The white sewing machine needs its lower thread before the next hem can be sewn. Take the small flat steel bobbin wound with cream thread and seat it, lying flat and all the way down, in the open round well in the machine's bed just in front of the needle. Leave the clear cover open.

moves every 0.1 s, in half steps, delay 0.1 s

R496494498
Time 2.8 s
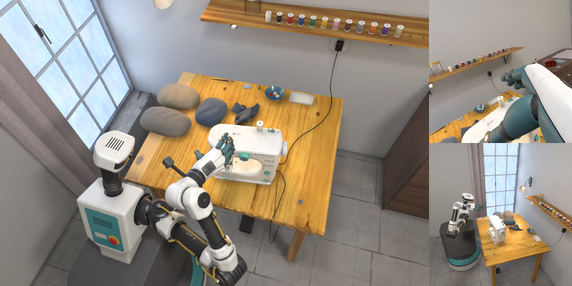C554 R478709400500547588590462520096t515488623i521606624m504606625r487607622l472604602e484758313

R496492498e509502507
R496484496e511494509
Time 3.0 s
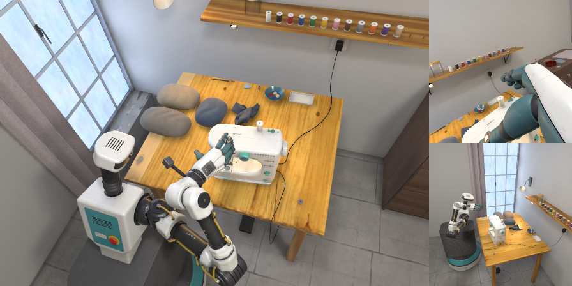C554 R478709400500547588590462521096t515488623i521606624m504606625r487607622l472604602e484758313

R493472495502500500500e515484510
R493460493e520472512
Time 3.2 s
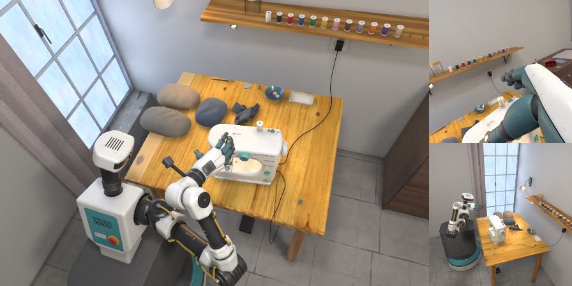C554 R478708400500547588590462521096t515488623i521606624m504606625r487607622l472604602e484758313

R493452495e522460514
R494442497e513448505
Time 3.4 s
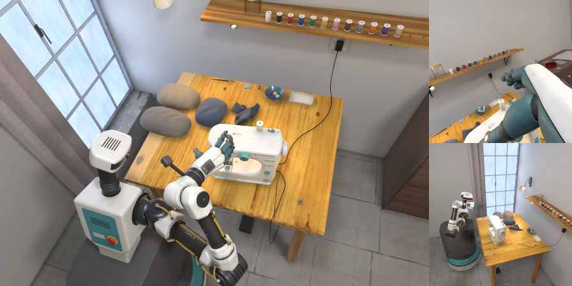C554 R477704399500546589590462520096t515488623i521606624m504606625r487607622l472604602e484755312

R494434499500500498500e501438492
R494436499e503440494
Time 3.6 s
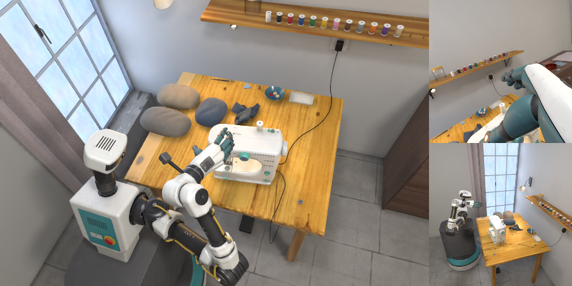C554 R477697399500546589590461520096t515488623i521606624m504606625r487607622l472604602e484746311

R494444499e517450510
R496446500e520454514
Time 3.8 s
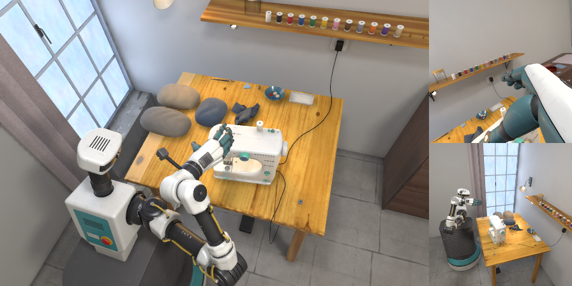C554 R477693398500546589590461520096t515488623i521606624m504606625r487607622l472604602e484743310

R496450502e522456520
R494444497502500500500e511452505
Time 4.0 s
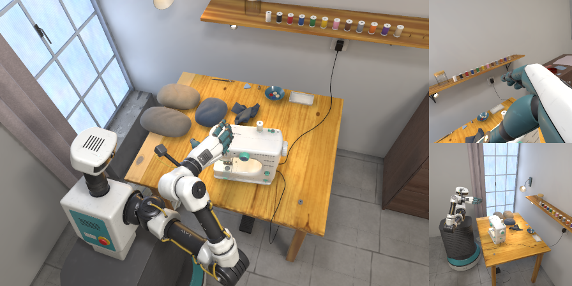C554 R477689398500546589590461520096t515488623i521606624m504606625r487607622l472604602e486739311

R488440487504500500500e506454499
R486434480506502497500e501456494
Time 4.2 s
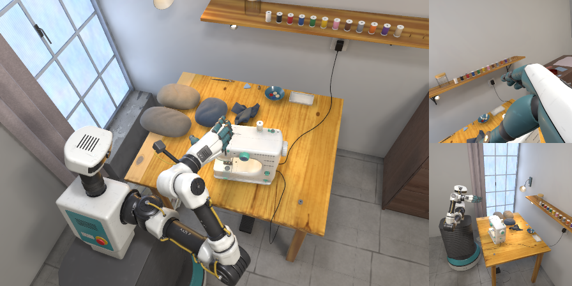C554 R477683397500545589590461520096t515488623i521606624m504606625r487607622l472604602e486731310

R485430474506500497500e503456494
R485430474506500497500e506458497
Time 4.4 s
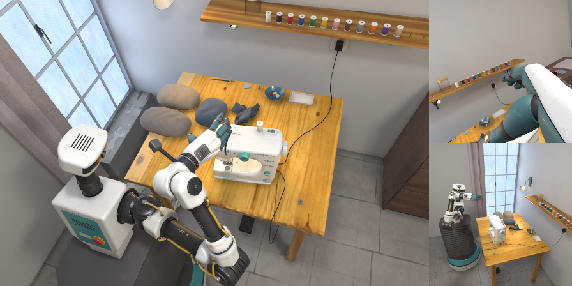C554 R476676395501543590589459519096t515488623i521606624m504606625r487607622l472604602e486727309

R485428472506500497500e501456490
R485428474508500497500e499454490
